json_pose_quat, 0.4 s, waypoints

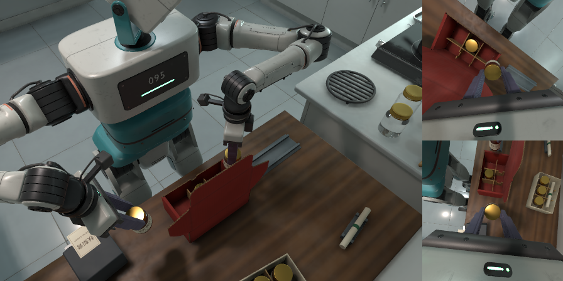R 361 -227 244, 0 41 -91, 100 -1 0, 46. L 336 107 175, -2 2 -100, -67 74 3, 47. Base. Camera 731 -290 928, -49 39 -78, 63 78 0
{"right": {"position": [0.361, -0.227, 0.244], "rotation": [0.148, -0.695, -0.689, -0.146], "gripper": 0.046}, "left": {"position": [0.336, 0.107, 0.175], "rotation": [0.005, 0.360, -0.933, -0.013], "gripper": 0.047}, "base": [0.000, 0.000, 0.000]}

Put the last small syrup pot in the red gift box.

{"right": {"position": [0.361, -0.226, 0.244], "rotation": [0.148, -0.694, -0.689, -0.146], "gripper": 0.037}, "left": {"position": [0.325, 0.066, 0.143], "rotation": [0.001, 0.382, -0.924, -0.005], "gripper": 0.038}}
